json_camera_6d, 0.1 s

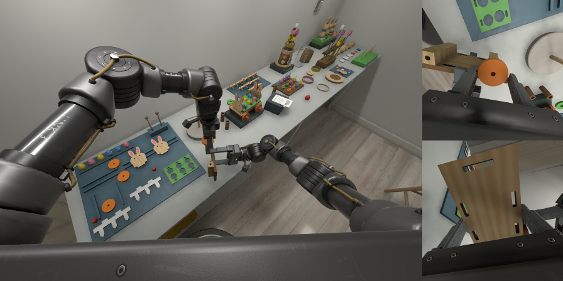R 6 77 725, -99 9 -6, 0 -58 -81, 99. L -11 -7 707, 1 58 81, -11 -81 58, 63. Base. Camera 750, 0 -59 -81
{"right": {"position": [0.006, 0.077, 0.725], "rotation": [0.114, 0.809, -0.577, -0.001, -0.581, -0.814], "gripper": 0.099}, "left": {"position": [-0.011, -0.007, 0.707], "rotation": [-0.994, 0.096, -0.058, -0.112, -0.808, 0.579], "gripper": 0.063}, "base": [0.000, 0.000, 0.000]}

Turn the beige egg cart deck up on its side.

{"right": {"position": [0.006, 0.077, 0.725], "rotation": [0.114, 0.809, -0.577, 0.000, -0.580, -0.814], "gripper": 0.089}, "left": {"position": [-0.012, -0.013, 0.699], "rotation": [-0.994, 0.096, -0.059, -0.112, -0.808, 0.579], "gripper": 0.070}, "base": [0.000, 0.000, 0.000]}
